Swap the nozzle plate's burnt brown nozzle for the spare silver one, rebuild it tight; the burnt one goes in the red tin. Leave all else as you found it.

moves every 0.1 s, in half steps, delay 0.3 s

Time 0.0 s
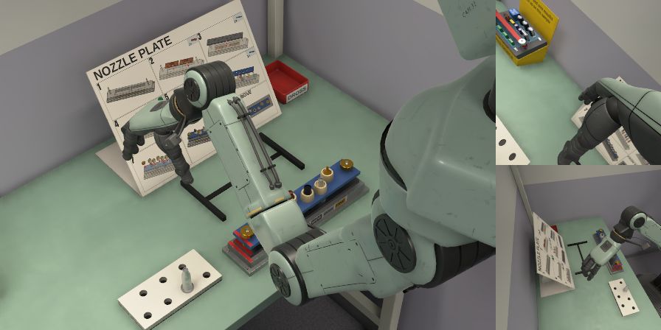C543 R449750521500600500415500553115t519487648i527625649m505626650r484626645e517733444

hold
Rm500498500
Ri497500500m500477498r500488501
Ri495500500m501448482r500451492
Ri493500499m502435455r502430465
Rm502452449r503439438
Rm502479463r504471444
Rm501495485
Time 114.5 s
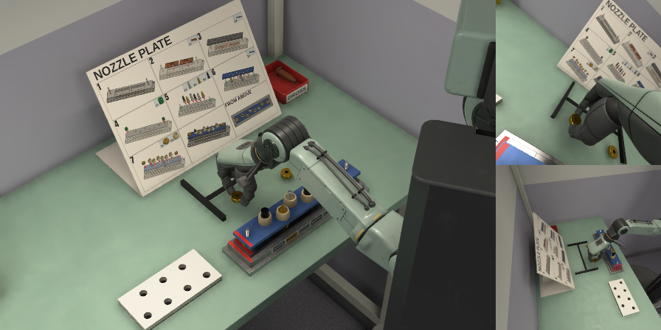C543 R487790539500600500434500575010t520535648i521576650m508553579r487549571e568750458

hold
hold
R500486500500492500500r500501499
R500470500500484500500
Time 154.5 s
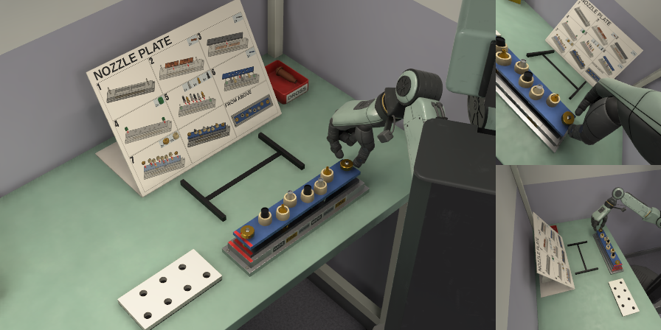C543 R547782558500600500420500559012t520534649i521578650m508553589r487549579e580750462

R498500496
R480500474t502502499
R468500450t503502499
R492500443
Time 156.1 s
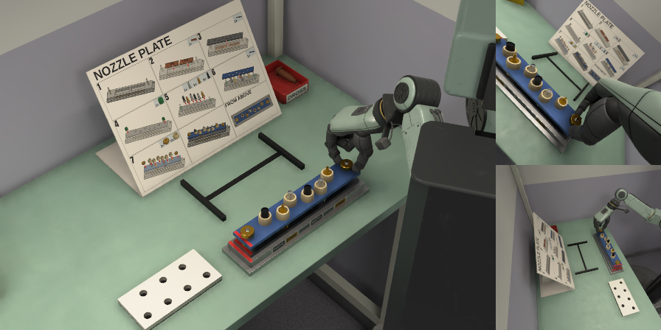C543 R545781553500600501420500560013t519533649i520579650m508553589r487549579e581751458

Rt501519495i502482495m500500497r500500497
Rt502528490i504473490m500500496
R500500500500504500500t504533487i506468487r500500496
R500498500500522500500t505535486i506466486m500500496r500500497
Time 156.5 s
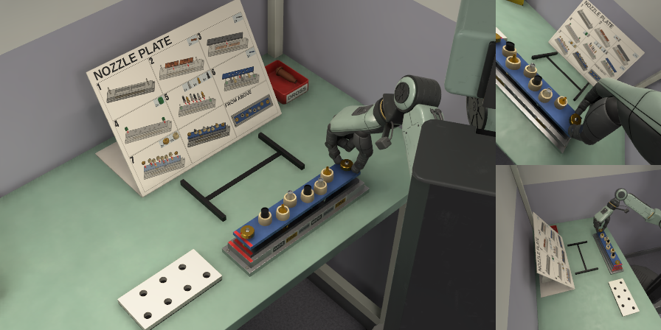C543 R546781553500600500420500560012t520535649i520578650m508553589r487549579e581751458

R500498500500544500500t505536486i506466485m500500496r500500497
R498498499500554500500r500500497
R498498499500554500500i504466485m500500496r500500497
R498500499500554500500t510536485r500501497
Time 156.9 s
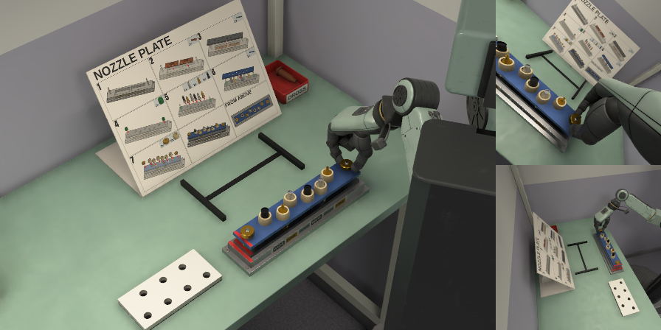C543 R546781553500600500424500565009t518537648i521576650m508553585r487549575e581751456

R500500500501556498500t512536485m500500496r500501497
R500498500501556498500
R502498501500556500500t516534486i503469486m500501497r500501497
R503498500500556500500t517533487i502470487
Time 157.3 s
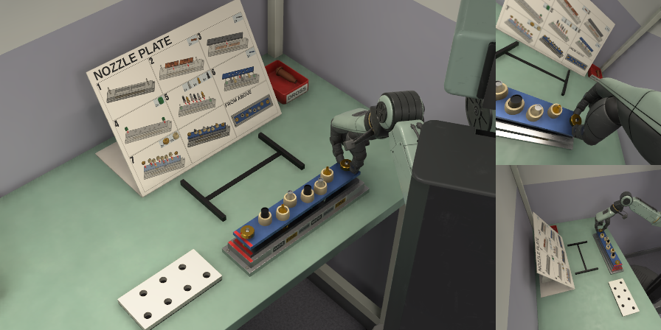C543 R546781553500600500456500590008t513537648i524575650m508553580r487549572e581752449

R503498500501552498500t519532488i503472488r500501498
R501498498501532498500t519532488i504473489
Rt519530489
hold
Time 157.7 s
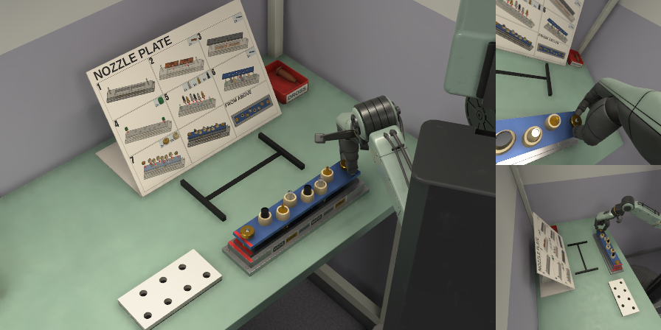C543 R546781553500600500502500600008t511537647i524574649m508554576r487551568e580752447

Rt518529489i503476490
Rt513522493i503482494
Rt504508498i501494498
Rt499500500i500501500
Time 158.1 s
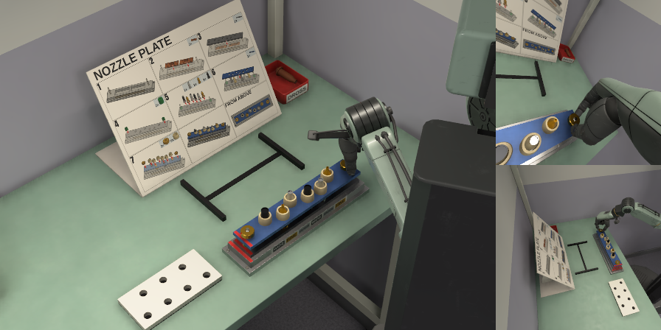C543 R547781553500600501512499599008t516537648i521574649m509554576r487551567e580752447

Rt499499500
hold
Rt501499500i500500499
Rt502498500i500502500
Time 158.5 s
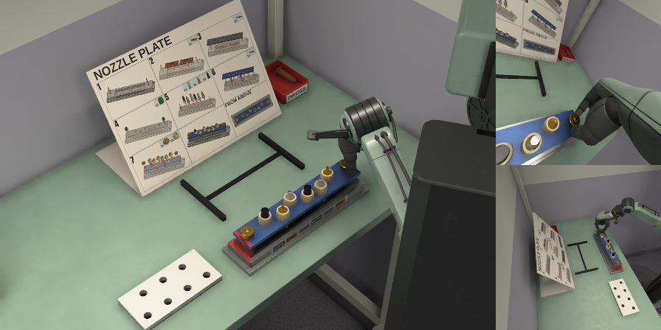C543 R546781553500600501511499599010t514536648i521576650m509554576r487551567e580752447

Rt503493500i499507500m500499503r500499503
Rt506492500i499509500m500498508r500498507
Rt505494500i499506500m500498509r500497508
R500498500t503499500i500501500m499499508r500498508
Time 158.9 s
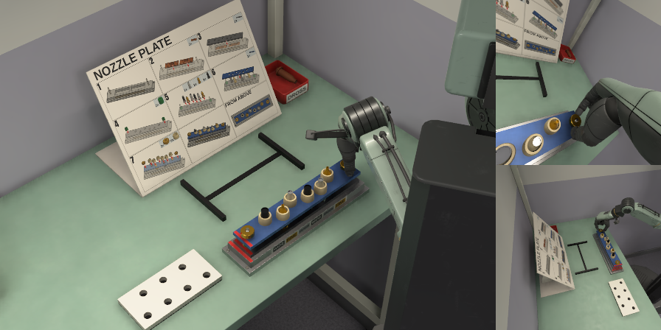C543 R546781553500600501511499599014t514533648i521578649m509554576r487551567e580752448

R502488501i500499501m499501506r500500505
R500476500m500500503r500500504
R501466498m500501502
R502456497500494500500t500498501i500502500m500500502r500500501
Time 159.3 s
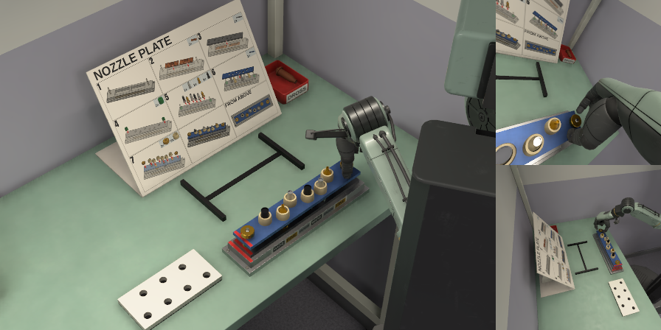C543 R546781553500600501511499599022t519527648i520585649m508552586r487548577e580752448

R506452492498482499500t500494501i500506500
R513448487498472499500t500491500i500509499
R516448482499468502500t500489500i499510500
R518448481499466502500t500489500i499511500
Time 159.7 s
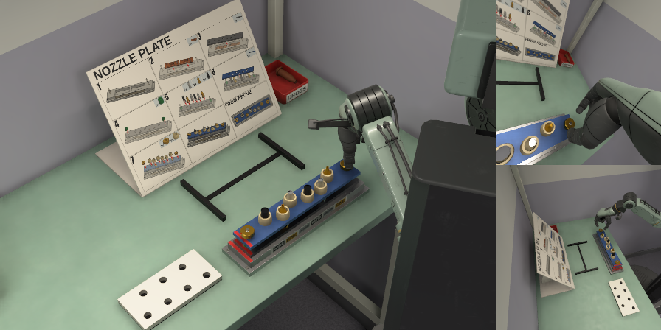C543 R546772553500600501507499600023t519527649i520586650m508552589r487548580e579752450

R519450479500466500500t500488500i500511500
R519450479500466500500t500489500i500511500
R518452481498466499500
R518454484498470499500
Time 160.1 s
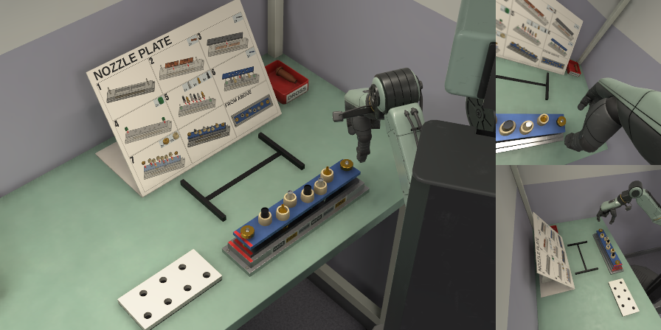C543 R549762549500600501486499599040t519516649i519597650m508552590r487548579e580751450

R513466487498478499500
R507478491497486500500
R504490495497492500500
hold
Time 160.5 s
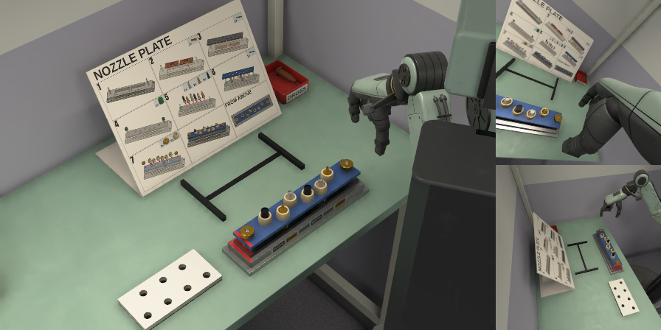C543 R553751545500600501460499592056t519505649i519608650m508552590r487548579e580751454

hold
hold
hold
hold
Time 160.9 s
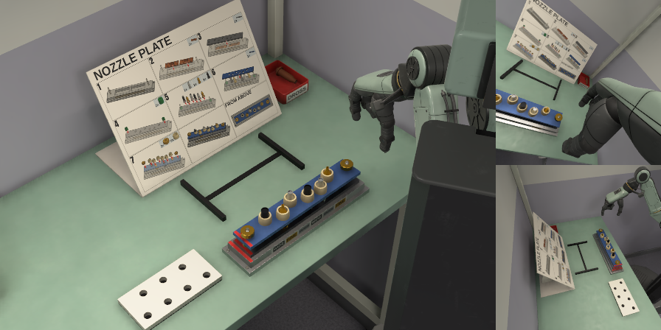C543 R554749544500600500455500589056t519505649i519608650m508552590r487548579e580751457

hold
hold
hold
hold
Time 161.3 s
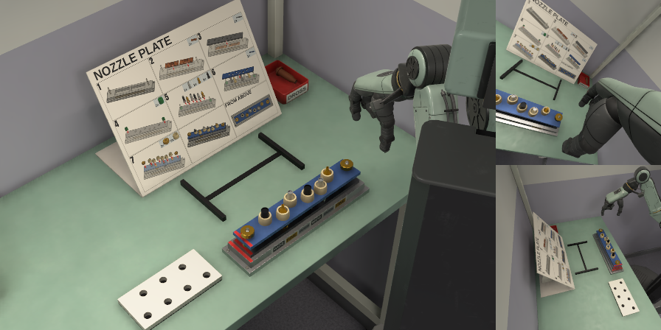C543 R554749544500600500455500589056t519505649i519608650m508552590r487548579e580751457

hold
hold
hold
hold
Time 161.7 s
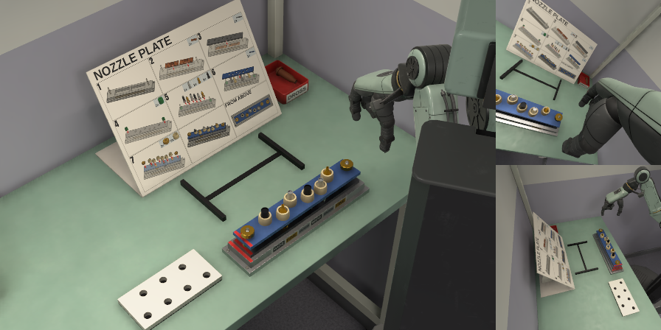C543 R554749544500600500455500589056t519505649i519608650m508552590r487548579e580751457

done
